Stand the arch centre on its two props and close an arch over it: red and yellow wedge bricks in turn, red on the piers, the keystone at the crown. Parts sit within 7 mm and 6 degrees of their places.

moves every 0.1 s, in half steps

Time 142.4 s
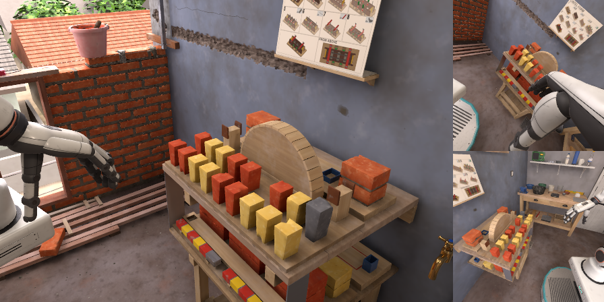C527 R418606408500600501561499579137t521485675i530648677m506649678r482650673l460647646e332519450

hold
hold
Ri501500500m501500500r500485502l500497502
Ri503500500m502500500r501441491l502469509
Ri503500500m503500500r502416458l509424494
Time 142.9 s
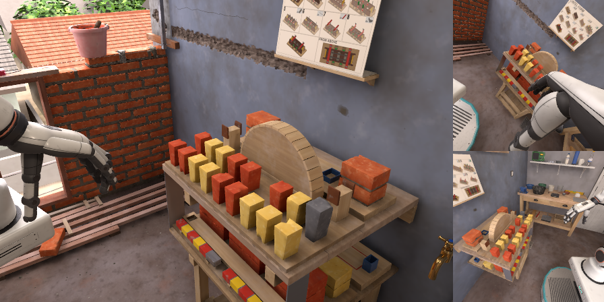C527 R418606408500600501561499579137t521485675i532648677m507649678r483608670l462626654e332519450

Rr503430424l510414454
Rr502468435l506445436
Rr501494470l501486451
Ri501500500r501500496l500501478
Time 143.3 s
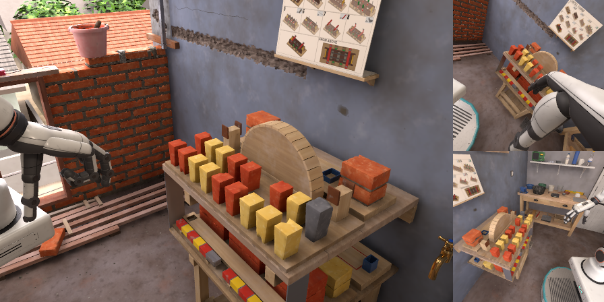C527 R418605408500600501561499579137t521484675i533648677m509649678r485556599l469555591e332519450

Rr501500497l501500495
R500494502r501500497l501500497
R500480502r500500497l501501498e500482500
R500464500r500500498l501501498e500464500
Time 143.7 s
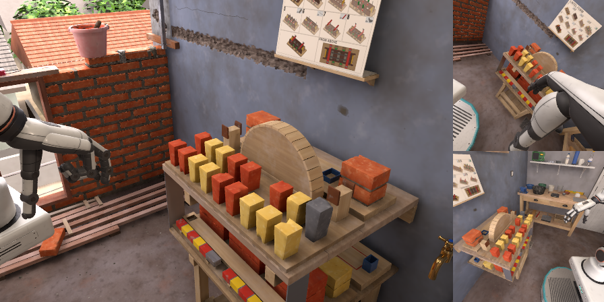C527 R418602408500600501561499579137t521484675i534648677m509649678r486556596l470555586e331518450

R500454500l500501498e500456500
R500452502r500501498e500458500
R500456502e500458500
R500470500e502460498
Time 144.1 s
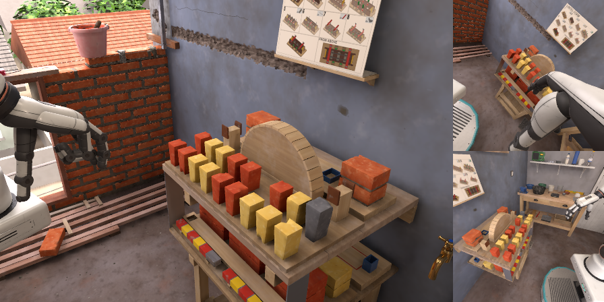C527 R418593408500600501561499579137t521484675i534648677m509649678r486557594l470556584e331508450

hold
hold
hold
hold
hold
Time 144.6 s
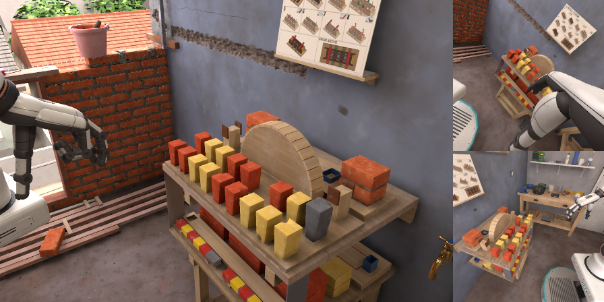C527 R418592408500600501561499579137t521484675i534648677m509649678r486557594l470556584e332506450

B501499500
B505496497
R502500502 B513490491
R504500503 B522483486
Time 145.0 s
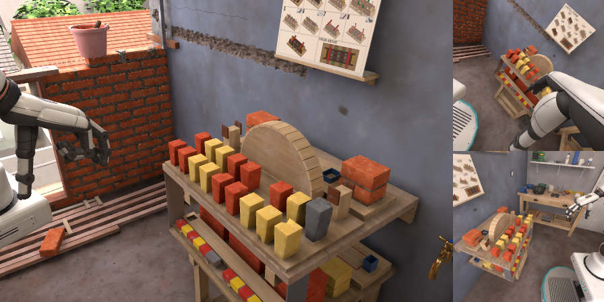C527 R420592408500600501562499579137t521484675i534648677m509649678r486557594l470556584e335506451

B531475481
B537469476
B543464472
B546462470
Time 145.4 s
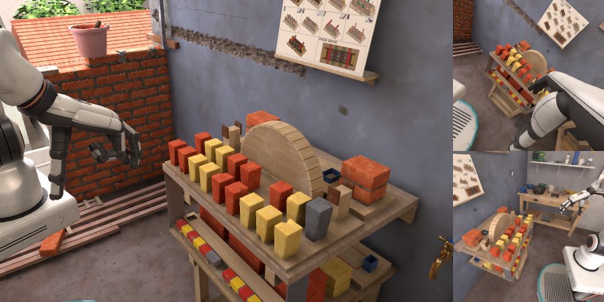C527 R438592406500600501567499574137t521484675i534648677m509649678r486557594l470556584e355506455

B550459468
B552457466
B551457466
B549459468
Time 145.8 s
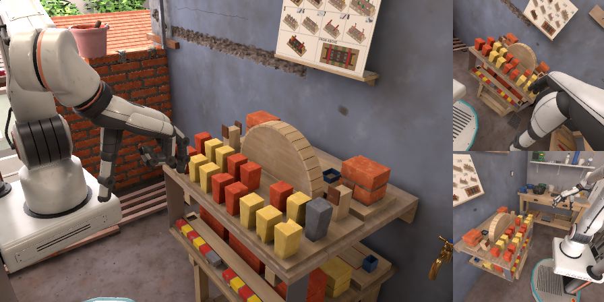C527 R463592402500600501574499567137t521484675i534648677m509649678r486557594l470556584e385506458

B547461469
B543465472
B536471477
B528477482
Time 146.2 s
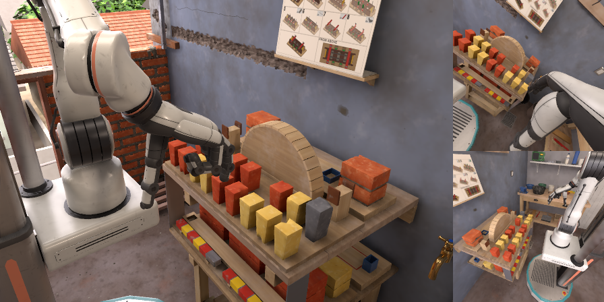C527 R484592396500600501580500561137t521484675i534648677m509649678r486557594l470556584e411506458

B520483487
B512489491
hold
hold
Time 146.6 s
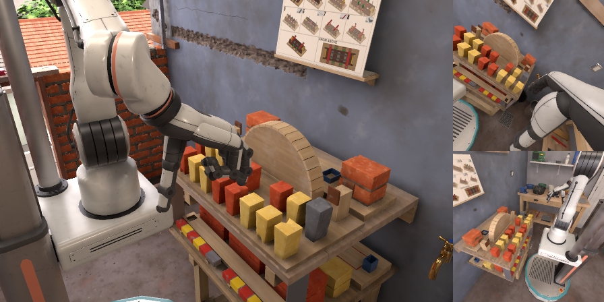C527 R490592393500600501581499558137t521484675i534648677m509649678r486557594l470556584e420506457

hold
hold
hold
hold
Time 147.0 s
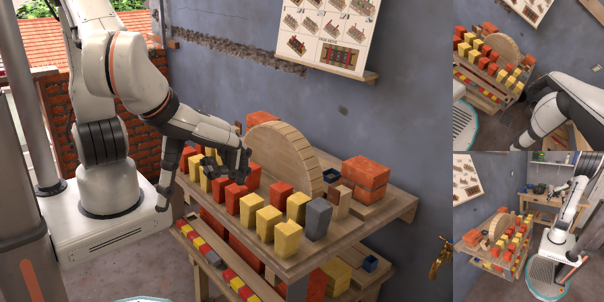C527 R490592393500600501581499558137t521484675i534648677m509649678r486557594l470556584e420506457

R511502506t500501500i500497501m500499500
R524506515502500500500t500506501i500490501m500493500
R543512531t500511501i500486501m500488500
R560520545504500503500t500515501i500488500m500488500
